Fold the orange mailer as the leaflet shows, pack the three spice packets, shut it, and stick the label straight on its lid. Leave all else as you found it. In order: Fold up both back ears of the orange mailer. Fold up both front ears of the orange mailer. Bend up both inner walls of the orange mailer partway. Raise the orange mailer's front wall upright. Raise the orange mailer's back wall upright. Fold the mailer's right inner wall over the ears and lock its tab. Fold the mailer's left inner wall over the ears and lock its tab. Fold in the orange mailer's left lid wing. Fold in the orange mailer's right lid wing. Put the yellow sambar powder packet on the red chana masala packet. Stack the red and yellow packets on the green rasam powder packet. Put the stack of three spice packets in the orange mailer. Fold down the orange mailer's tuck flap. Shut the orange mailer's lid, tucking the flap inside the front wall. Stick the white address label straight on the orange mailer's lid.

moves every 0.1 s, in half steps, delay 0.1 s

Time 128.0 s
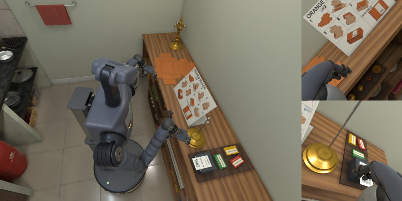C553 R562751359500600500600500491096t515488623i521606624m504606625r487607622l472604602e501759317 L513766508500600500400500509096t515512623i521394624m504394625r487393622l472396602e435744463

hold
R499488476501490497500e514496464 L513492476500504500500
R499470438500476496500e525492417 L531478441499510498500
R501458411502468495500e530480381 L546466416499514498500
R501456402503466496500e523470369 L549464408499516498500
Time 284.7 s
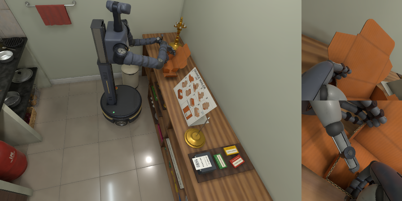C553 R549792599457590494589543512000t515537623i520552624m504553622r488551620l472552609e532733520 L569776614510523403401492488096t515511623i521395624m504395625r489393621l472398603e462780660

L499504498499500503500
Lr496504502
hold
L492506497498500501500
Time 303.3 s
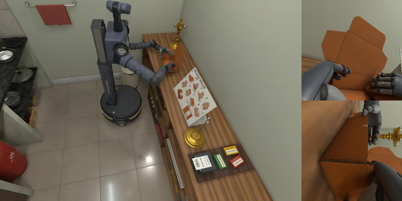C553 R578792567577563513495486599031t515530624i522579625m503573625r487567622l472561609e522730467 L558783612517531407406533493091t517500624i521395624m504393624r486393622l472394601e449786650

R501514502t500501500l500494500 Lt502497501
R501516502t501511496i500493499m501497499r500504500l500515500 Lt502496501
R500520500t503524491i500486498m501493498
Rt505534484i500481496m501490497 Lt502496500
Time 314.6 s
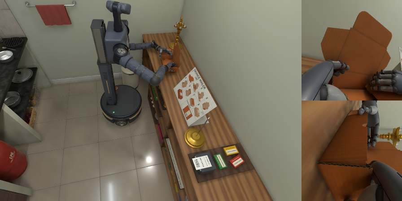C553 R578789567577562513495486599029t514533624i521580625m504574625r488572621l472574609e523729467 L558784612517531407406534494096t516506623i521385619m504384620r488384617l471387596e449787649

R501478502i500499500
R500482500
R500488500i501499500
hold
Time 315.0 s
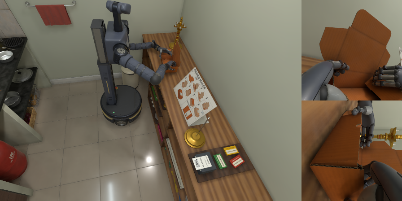C553 R578786567577562513495486599030t514533624i521580625m504576625r488574621l472576609e523726467 L558784612517531407406534494096t516506623i521385619m504384620r488384617l471387596e449787649

Ri500498500
hold
R501502502
R503506501
R503510501
R501512502
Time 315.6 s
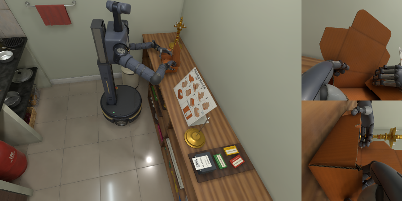C553 R578787567577562513495486599030t514533624i521580625m504576625r488574621l472576609e523726467 L558784612517531407406534494096t516506623i521385619m504384620r488384617l471387596e449787649

R501510502
R500506500
hold
hold
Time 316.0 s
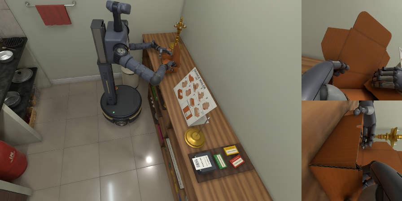C553 R578788567577562513495486599030t514533624i521580625m504576625r488574621l472576609e523727467 L558784612517531407406534494096t516506624i521385619m504384620r488384617l471387596e449787649

hold
Lt500496501
Lt500497501
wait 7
Rt500499500i500503500m500503501r500502500l501501500
Rt500499500i499503500
Rt500501500r500502500
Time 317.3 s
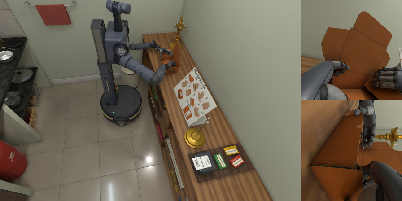C553 R578788567577562513495486599033t514531624i521582625m504578626r488575621l473576609e523728467 L558784612517531407406534494096t516506624i521385619m504384620r488384617l471387596e449787649

R503502501t500501500i499503500m500502500r500502500l501501500
Ri500503500r500502500
Ri501503500r500502500
Ri501503500m500502500r500502500l501501500
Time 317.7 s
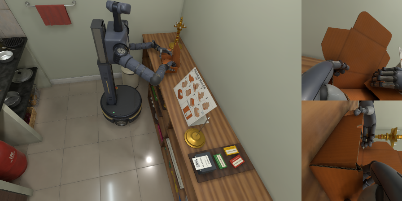C553 R578788567577562513495486599036t513531624i520586625m504580626r488577621l473577609e523728467 L558784612517531407406534494096t516506624i521385619m504384620r488384617l471387596e449787649

hold
hold
hold
hold
hold
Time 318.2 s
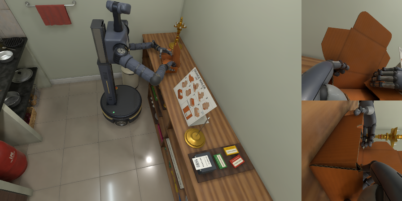C553 R578788567577562513495486599038t513531624i520588625m504581626r488578621l474578609e523728467 L558784612517531407406534494096t516506624i521385619m504384620r488384617l471387596e449787649

hold
Lt500499500
Lt499500500
hold
Lt500499500
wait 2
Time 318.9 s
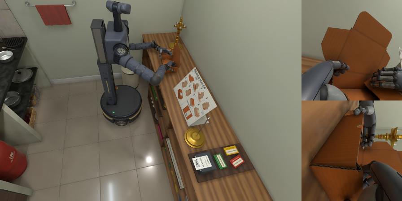C553 R578788567577562513495486599038t513531624i520588625m504581626r488578621l474578609e523728467 L558784612517531407406534494096t516507623i521385619m504384620r488384617l471387596e449787649

hold
hold
hold
Lt500495501
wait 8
L501502502497500508500
L501500502497500512500
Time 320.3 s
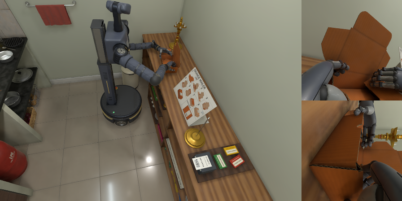C553 R578788567577562513495486599038t513531624i520588625m504581626r488578621l474578609e523728467 L558784612517531406406534494096t516505624i521385619m504384620r488384617l471387596e449787649

L503500501497500512500
L503500501497500512500
L503498501498500514500
L502500499498500514500
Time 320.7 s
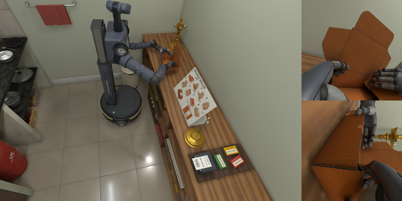C553 R578788567577562513495486599038t513531624i520588625m504581626r488578621l474578609e523728467 L558783612515531406404528494096t515505624i521385619m504384620r488384617l471387596e450786652

L500502500
L500504500
hold
hold
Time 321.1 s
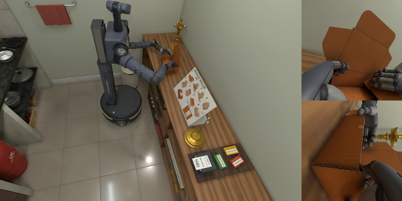C553 R578788567577562513495486599038t513531624i520588625m504581626r488578621l474578609e523728467 L558782612514532406403524494096t515504624i521385619m504384620r488383616l471387596e450785653

Lt501502500
hold
Lt501501500
Lt501499500
hold
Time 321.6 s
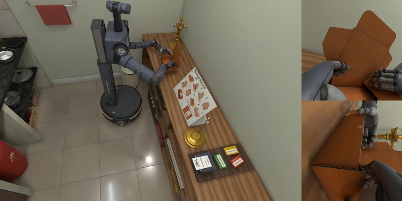C553 R578788567577562513495486599038t513531624i520588625m504581626r488578621l474578609e523728467 L558782612514531406403524494096t515507623i521385619m504384620r488384617l471387596e450785653

hold
hold
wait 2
L501506497500494504500
L502506495500490504500
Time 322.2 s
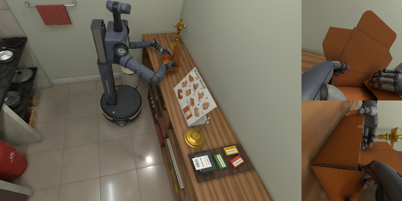C553 R578788567577562513495486599038t513531624i520588625m504581626r488578621l474578609e523728467 L558783612515532406403524492096t515507623i521385619m504384620r488384617l471387596e449785653

L503506492497488504500
L504506489497486504500
L504506489498484505500
L503504492498486505500e483502497
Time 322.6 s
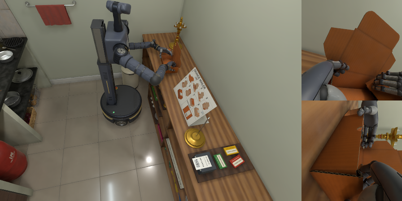C553 R578788567577562513495486599039t513531624i520588625m504581626r488578621l474578609e523728467 L559782610524531408404524483096t516508623i521385619m504384620r488385617l471387596e446786650

L502506495
L501506497499496503500
L502506499
hold
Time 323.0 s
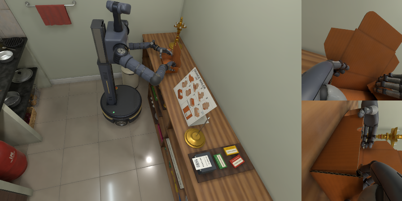C553 R578788567577562513495486599039t513530624i520588625m504581626r488578621l474578609e523728467 L559782610528532409405524479096t516508623i521385619m504384620r488385617l471387596e445786650

hold
L502508499497498499500
L501512497500496496500
L503514496500494496500
L504514494500490496500
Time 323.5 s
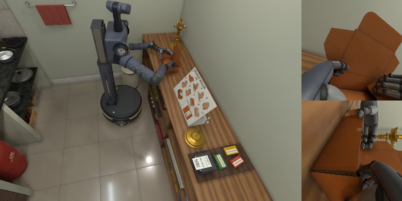C553 R578788567577562513495486599039t513530624i520588625m504581626r488578621l474578609e523728467 L559783609530531410406527478096t517508623i521385619m504384620r488385617l471387596e444787648

L505514491500486496500
L505512491498484496500
L506512490499484498500
L506510490499484498500
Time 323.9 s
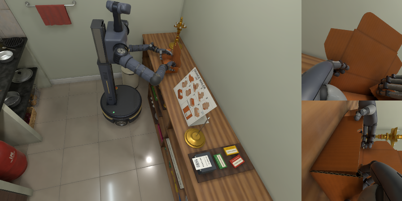C553 R578788567577562513495486599039t513530624i520588625m504581626r488578621l474578609e523728467 L560784608541530414411532469096t517508623i521385619m504384620r488384617l471387596e441789642

hold
hold
hold
R507506501500496500500
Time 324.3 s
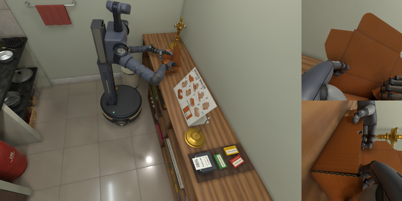C553 R578788567577562513495486599039t513530624i520588625m504581626r488578621l474578609e523728467 L561784607546530416413534465096t517509623i521385619m504384620r488384617l471387596e440789640

R515510499500492500500
R520514499500492500500
R520514499500492500500
Ri501502500m500502500r500502500l500501500
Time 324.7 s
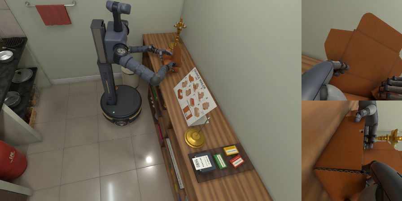C553 R581790567576562517490486598038t513531624i520588625m504581626r488578621l474578609e523729467 L561784607546530416413534465096t517509623i521385619m504384620r488384617l471387596e440790640

R506502499
Ri501503500r500502500
R503502501m500502500r500502500
Ri500501500r500502500
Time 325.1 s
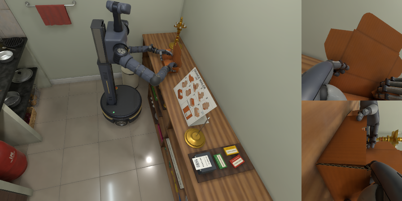C553 R582791567576562518488486598040t513532624i521591625m504583626r488580621l474579609e523729467 L561784607546530416413534464096t517509623i521385619m504384620r488384617l471387596e440790640

Ri499500500m500502500r500502500
Rr500502500
Ri499499500m500502500r500502500
Rr500502500
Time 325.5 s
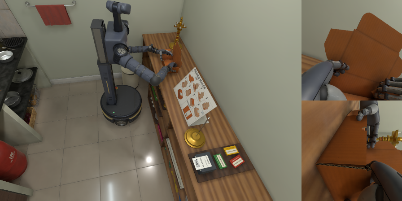C553 R582791567576562518489486598042t513532624i520592625m504585626r488583621l474579609e523729468 L561784607546530416413534464096t517509623i521385619m504384620r488384617l471387596e440790640

Rr500502500
Ri501499501m500502500
hold
R505502502t502496500i501499500m500495499r500495500l498496500
R507504501500496500500i500501499m500495499
R507506501i500502500m500495500r500495500l499496500
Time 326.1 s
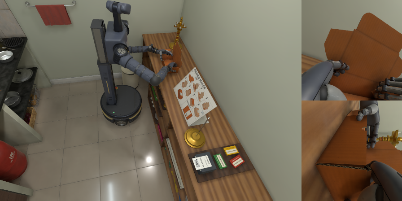C553 R583791567576562519487485598043t515529624i521592625m504583625r488581621l473576609e523729468 L561784607546530416413534464096t517509623i521385619m504384620r488384617l471387596e440790640

R506506499t500496500m500495500r500495500l500495500
R504506500i500498500m501500500r500499500l500499500
Rt501510497i500490500m500497499r500502500l500509500
R502504499t503525492i500483500m500493499
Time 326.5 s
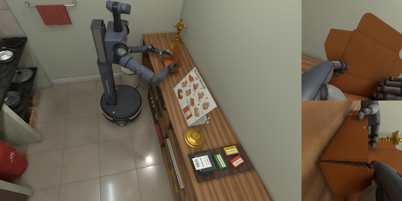C553 R583791567576562520487485598044t515527624i521591625m504582625r488579621l472575609e523730468 L561784607546530416413534464096t517509623i521385619m504384620r488384617l471387596e440790640

R502506499t504533486i500479499m500490498
Rt503527488
R496504506t503524490i500486498m500490498r500496500l500496500
R495506507i500490498m500491498r500494500l500494500
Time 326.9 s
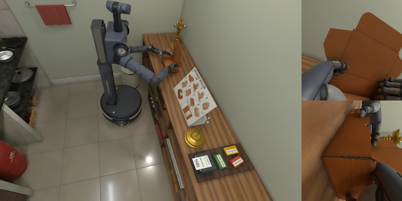C553 R584792566576562518488486598017t516542620i521574625m504573624r488581621l472583609e523730468 L561784607546530416413534465096t516509623i521385619m504384620r488384617l471387596e440789640

R495510507t504523490m500492499r500493500l500493500
R496516506t504525488i500492498m500492498r500494500l500495500
R496520506l500496500
R496522506m501492498
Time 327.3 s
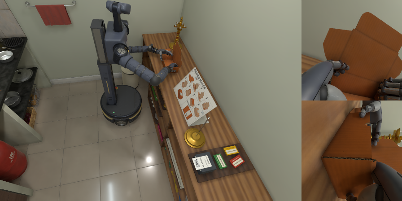C553 R584793566576563518489486598011t514544621i521570624m503570624r488572621l472575609e523730468 L561784607546530416413534465096t516508623i521385619m504384620r487384617l471387596e440789640

R496522506t505525487i500491498 L504508500t500498501
Lt500499500
hold
hold
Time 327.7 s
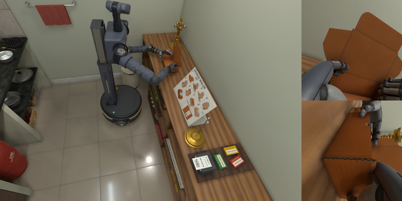C553 R584793566575564517489486598010t513544621i521569624m504569624r488572621l472573609e523730469 L561784607546530416413534465096t516509623i521385619m504384620r487384617l471387596e440789640

Lt500500501
hold
L505508502
hold
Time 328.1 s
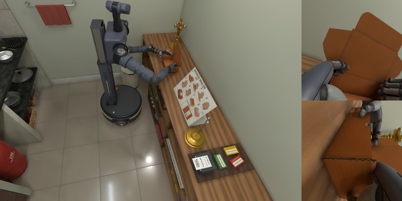C553 R584793566575564517489486598010t513544621i521569624m504569624r488572621l472573609e523730469 L561784607546530416413534464096t516510623i521385619m504384620r487384617l471387596e440790640

L507506501
hold
hold
R499530512500492496500t506522490i500494499m500494499
R498538514t505515494i500498500m500496499
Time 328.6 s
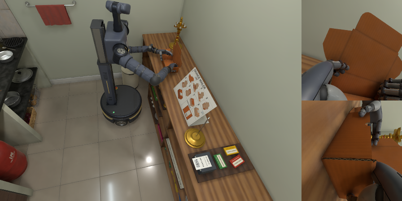C553 R584793566575564517489486598010t513544621i521568624m504569624r488572621l472573609e523730469 L561784607546530416413534464096t516510623i521385619m504384620r487384617l471387596e440790640

R498548514t504510497i500502501m500498500
R499556512t504507498i500505501m500499500
R498562510t505506499i500506501m500501501
R500564509t505505499i500505501m500502501r500499500
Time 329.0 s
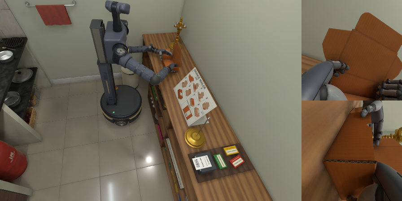C553 R583794567573566518489486598014t510540623i521572625m504567624r488572621l472573609e524730470 L561784607546530416413534464096t516510623i521385619m504384620r486384617l471387596e440789640

R501564506t505504499i500504500m500502500
Rt505504499i500503500m500502500 L510510502
Rt505503499
hold
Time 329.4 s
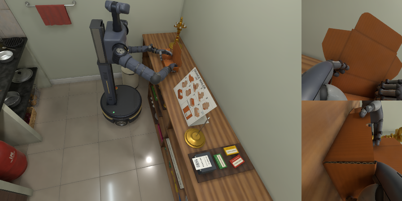C553 R583795568572567519489485598020t512538623i521576625m504570624r488571621l472573609e525729471 L560784607546530416413534464096t516510623i521385619m504384620r486384617l471387596e440789640

Rt504503499i500501500
Rm500501500
Ri500501500
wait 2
Rt503504499
hold
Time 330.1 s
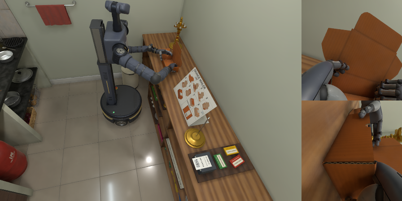C553 R583795569571568519488484598022t513537623i521577625m504571625r488571621l472573609e525729471 L560784607546530416413534464096t516510623i521385619m504384620r486384617l471387596e440790640

hold
hold
hold
hold
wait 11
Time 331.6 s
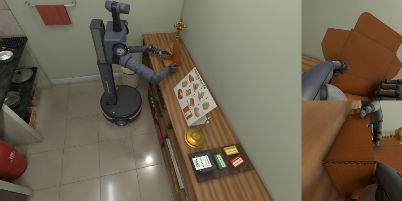C553 R583795569571568519488484598022t513537623i521577625m504571625r488571621l472573609e525729471 L560784607546530416413534464096t516510623i521385619m504384620r486384617l471387596e440790640

hold
hold
hold
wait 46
R503542501498496483500 L508510498
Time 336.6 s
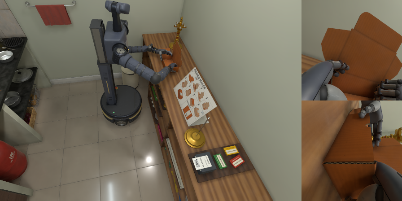C553 R583795569571568519488484598022t513537623i521577625m504571625r488571621l472573609e525729471 L560784607546530416413534464096t516510623i521385619m504384620r486384617l471387596e440789640

R502526504t503508498i500498500m500499500 Lt500500501
R503512505t503515495i500494499m500497499 L506510499
R502498508t503516494i500493499m500496499
R499492507504494485500t502517493i500494499m500496499r500499500l500499500 Lt499500500
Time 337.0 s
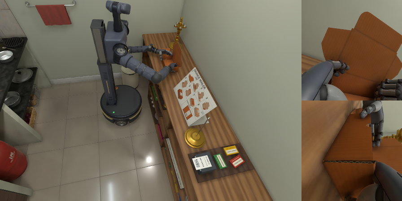C553 R584794568573566518487487598015t516540623i521571624m504568624r488571621l472573609e525728471 L561784607546530416413534464096t517511624i521385619m504384620r487384617l471387596e439790640

R500490509i500496500m500497500l500498500
R498490510
Rt500517494m500496499r500499500
Ri500499500r500498500l500499500
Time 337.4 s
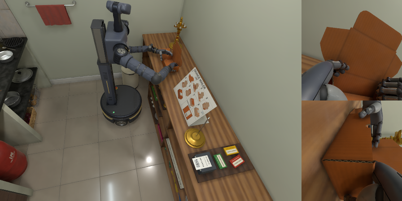C553 R584792569574564519486487598013t517540623i521568624m504568624r488570621l472572609e525728470 L561784607546530416413534464096t516511623i521385619m504384620r487384617l471387596e439790640

Rt500518493i500499499m500496499l500498500
Rt500518493i500498499m500495499r500498500
Rt500518493
hold
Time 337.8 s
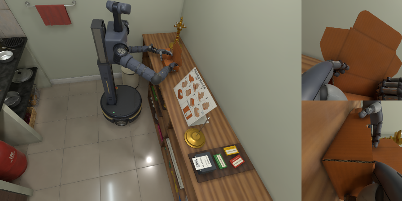C553 R584792568575564519486487598011t517541624i521566624m504566624r488568621l472570609e524729470 L561784607546530416413534464096t516511623i521385619m504384620r487384617l471387596e439789640

hold
R495498507
Rt499517493m500498499
R497508508t499515494i500501500
R499518507t499514495i500502501
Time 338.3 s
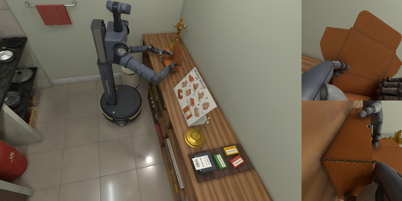C553 R584793568575563519486487598010t517541624i521566623m504566624r488568621l472570609e524729470 L561784607546530416413534464096t516511623i521385619m504384620r487384617l471387596e439789640

R497522508t499513495
R497532508i500502501m500499500
R496540506t501512495
R498546505
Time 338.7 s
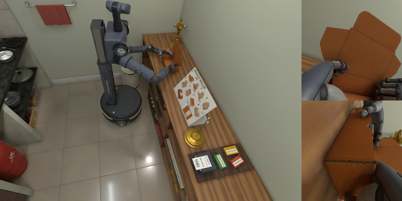C553 R584794569574564519487486598011t514541624i521569625m504565624r488568621l472570609e524730471 L560784607546530416413534464096t516511623i521385619m504384620r487384617l471387596e439789640

R498546505 Lt499500500
Rt503511496
hold
Lt500499500r498504502
